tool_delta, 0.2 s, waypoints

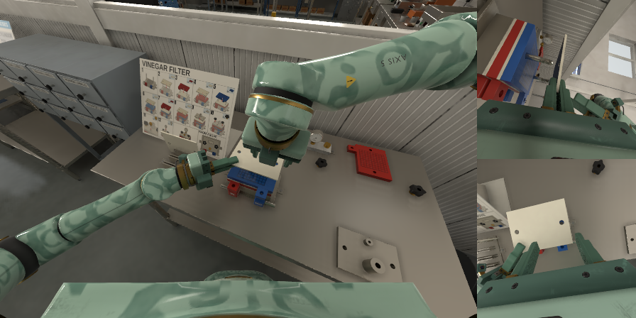R 79 302 240, 13 94 32, 93 0 -37, 66. L -14 369 277, 92 5 38, 3 -100 6, 4. Base. Head 0 52. Camera 510, 0 79 61, 100 0 0

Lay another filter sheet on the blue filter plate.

R500500500 L500495499500500500496 B500500500
